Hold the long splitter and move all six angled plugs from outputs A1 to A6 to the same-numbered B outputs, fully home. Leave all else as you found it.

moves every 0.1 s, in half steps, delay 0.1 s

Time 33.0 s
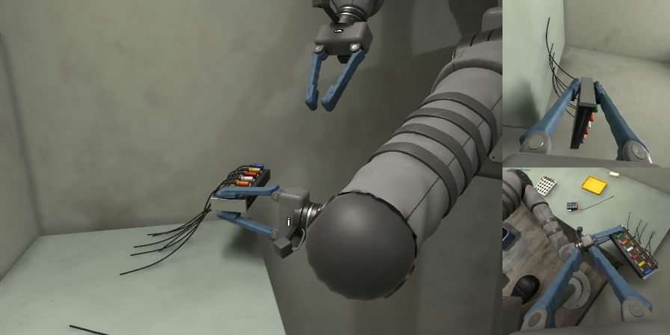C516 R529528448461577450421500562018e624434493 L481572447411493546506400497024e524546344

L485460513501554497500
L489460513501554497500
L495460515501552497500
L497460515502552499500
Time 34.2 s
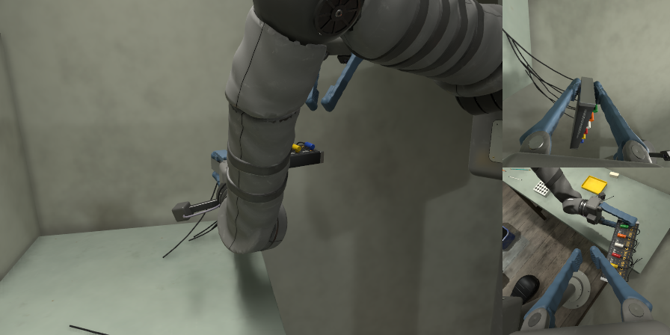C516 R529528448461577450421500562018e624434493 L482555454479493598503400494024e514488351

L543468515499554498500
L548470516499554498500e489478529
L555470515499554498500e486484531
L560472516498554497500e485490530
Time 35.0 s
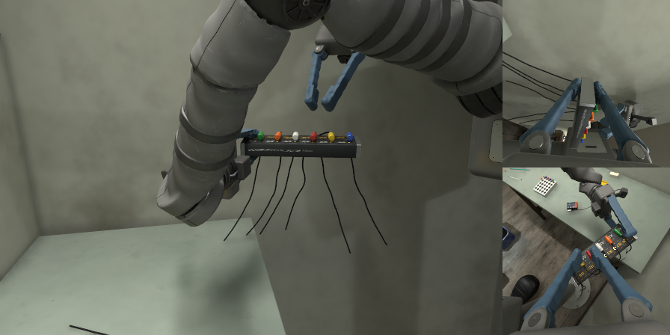C516 R529528448461577450421500562018e624434493 L499546459537495593500400494024e510484358

L586480518498550497500
L585484516498546497500
L580486514496542498500
L572490514499538498500
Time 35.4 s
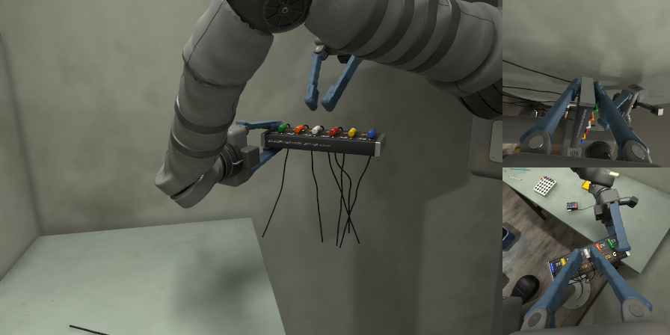C516 R529528448461577450421500562018e624434493 L512543462560495580498400495024e507485364

L562490511499530498500
L552492510499524498500
L538494506498518497500
L528496505495512496500
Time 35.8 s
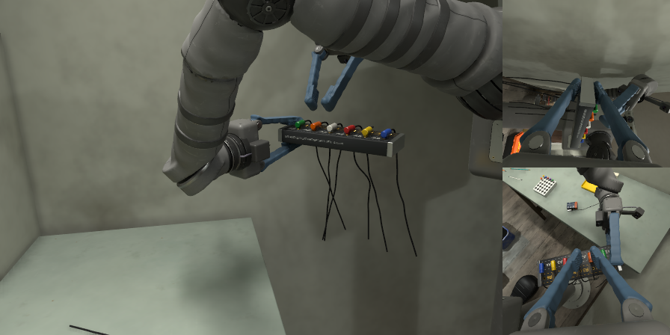C516 R529528448461577450421500562018e624434493 L522542464573495569498400495024e504484370

L515498503
L508498502495504496500
L503498501495502496500
hold
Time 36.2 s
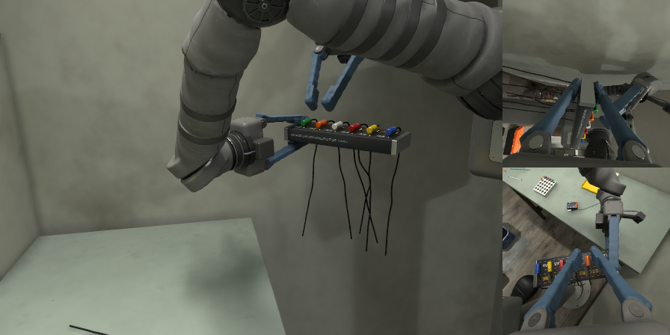C516 R529528448461577450421500562018e624434493 L525542464575495566497400496024e504483373

hold
hold
hold
L500498500497500495500
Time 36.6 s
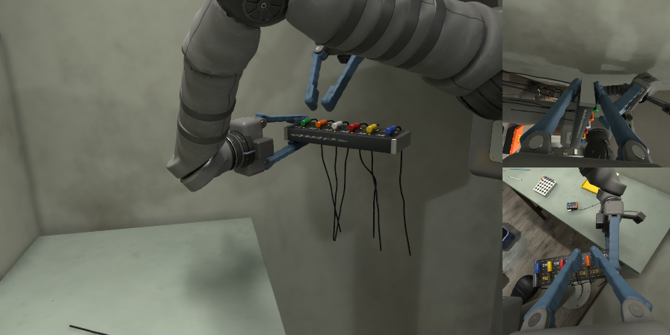C516 R529528448461577450421500562018e624434493 L525542464576495565496400497024e504483373

hold
hold
hold
hold
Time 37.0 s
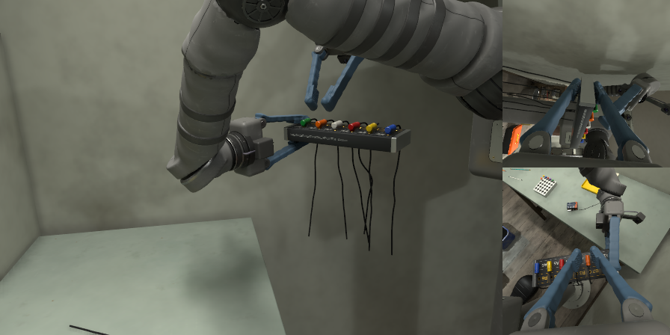C516 R529528448461577450421500562018e624434493 L524542464576495565495400497024e503483373

hold
hold
hold
hold
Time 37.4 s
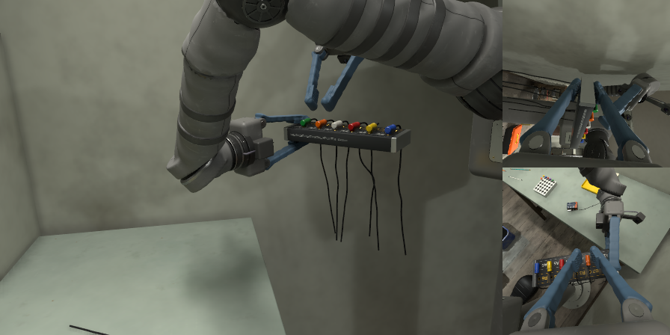C516 R529528448461577450421500562018e624434493 L524542464576495565495400497024e503483373

hold
hold
hold
hold
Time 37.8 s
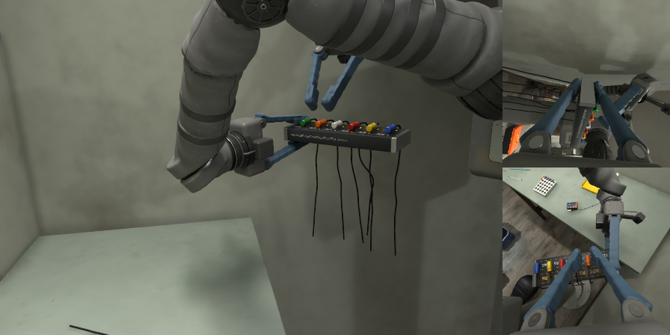C516 R529528448461577450421500562018e624434493 L524542464576495565495400497024e503483373

hold
hold
hold
hold
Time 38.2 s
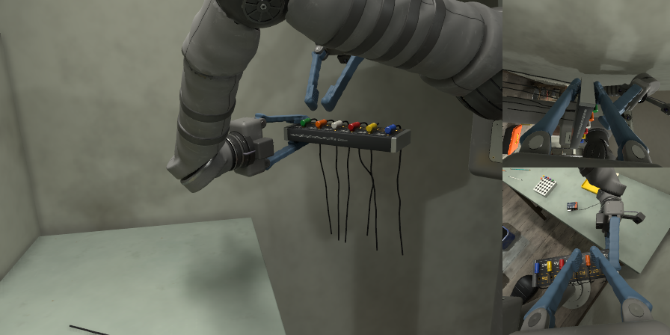C516 R529528448461577450421500562018e624434493 L524542464576495565495400497024e503483373

hold
hold
hold
hold
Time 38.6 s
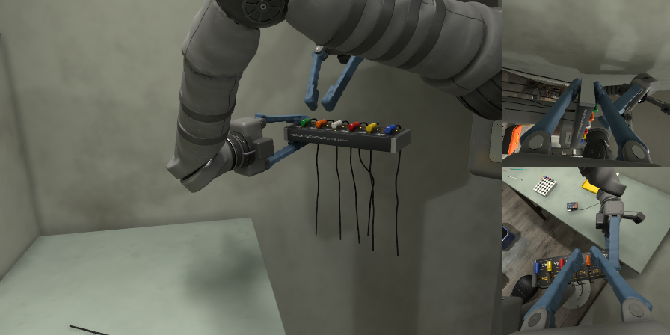C516 R529528448461577450421500562018e624434493 L524542464576495565495400497024e503483373

hold
hold
hold
hold
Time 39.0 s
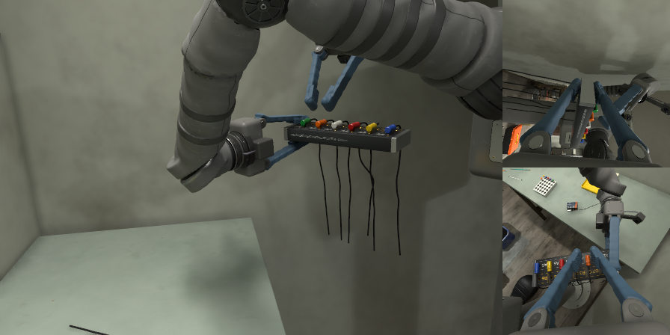C516 R529528448461577450421500562018e624434493 L524542464576495565495400497024e503483373

hold
hold
hold
hold
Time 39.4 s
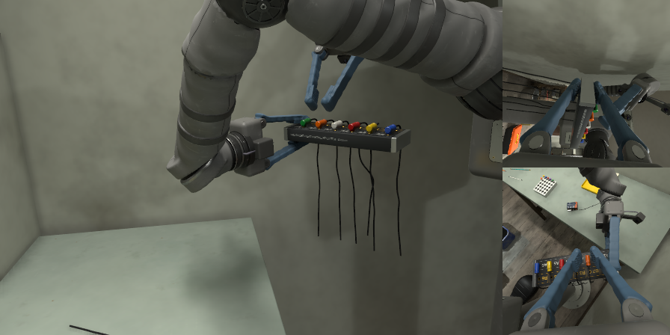C516 R529528448461577450421500562018e624434493 L524542464576495565495400497024e503483373

hold
hold
hold
L501494502496500498500
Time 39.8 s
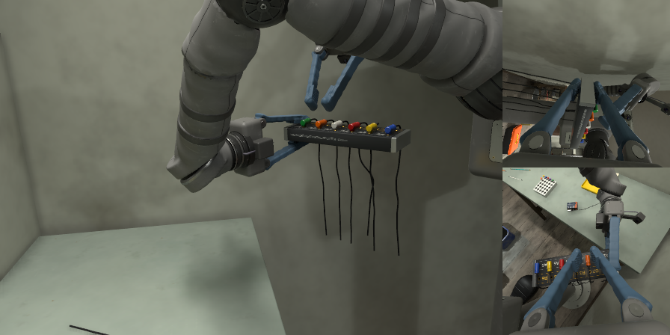C516 R529528448461577450421500562018e624434493 L524542464576495565495400497024e503483373

L502488503495500499500
L502480503
L503474501
L502470499
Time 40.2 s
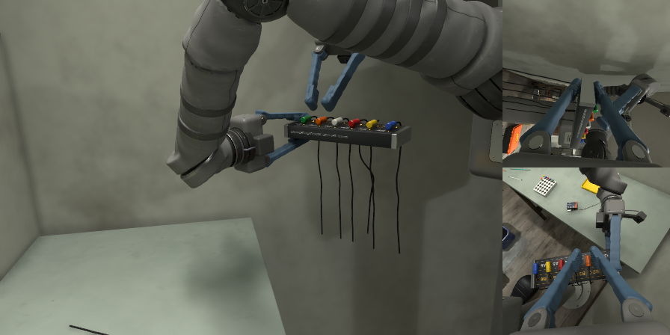C516 R529528448461577450421500562018e624434493 L525540464575496565496400499024e504482373

L502470499
L500472500
L501474502
L500480500
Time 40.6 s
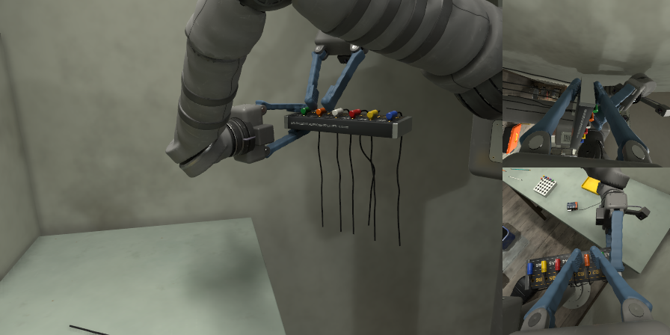C516 R529528448461577449421500562018e624434493 L525536464575496565496400499024e506479372

L500486500
hold
hold
hold
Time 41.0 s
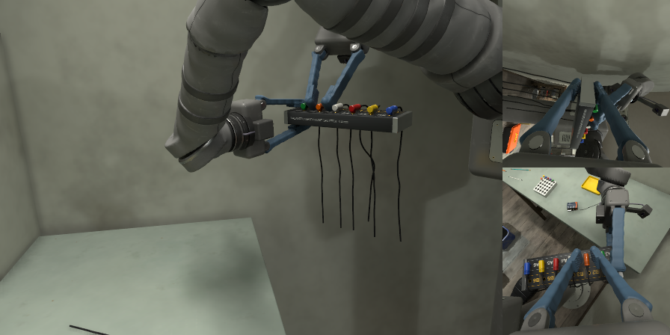C516 R529528448461577450421500562018e624434493 L525534464576496565496400499024e506478371

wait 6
R501500502500500500491
R501500502500500500491
R500500500500500500491
R500500500
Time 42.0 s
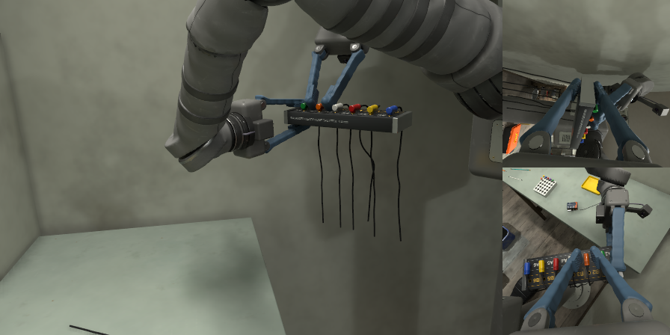C516 R529528448461577450421500562018e625434493 L525534464575496566496400499024e506478371

hold
R500500500500500500495
R500500500500500500495
R500500500500500500495
